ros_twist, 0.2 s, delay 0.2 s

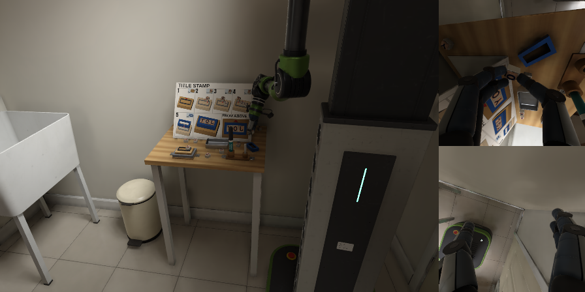R 546 -223 165, 34 0 -94, 47 -87 17, 126, tips 0 -75 146, 12 74 147, -12 74 147. L 345 391 82, 19 21 -96, -98 10 -18, 14, tips 0 17 145, 12 -17 147, -12 -12 146. Base. Camera -856 204 652, 84 25 -48, 26 -96 -3

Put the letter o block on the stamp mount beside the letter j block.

right_twist: {linear: {x: 0.001, y: 0.002, z: 0.000}, angular: {x: 0.00, y: 0.00, z: 0.00}}
right_gripper: {position: 0.126}
right_thumb: {thumb_x: 0.000, thumb_y: 0.000, thumb_z: 0.000}
right_index: {index_x: 0.000, index_y: 0.000, index_z: 0.000}
right_middle: {middle_x: 0.000, middle_y: 0.000, middle_z: 0.000}
left_twist: {linear: {x: -0.124, y: 0.238, z: 0.028}, angular: {x: 0.04, y: 0.04, z: 0.35}}
left_gripper: {position: 0.012}
left_thumb: {thumb_x: 0.000, thumb_y: 0.005, thumb_z: 0.003}
left_index: {index_x: 0.000, index_y: 0.000, index_z: 0.000}
left_middle: {middle_x: 0.000, middle_y: 0.000, middle_z: 0.000}
cmd_vel: {linear: {x: 0.000, y: 0.000}, angular: {z: 0.00}}
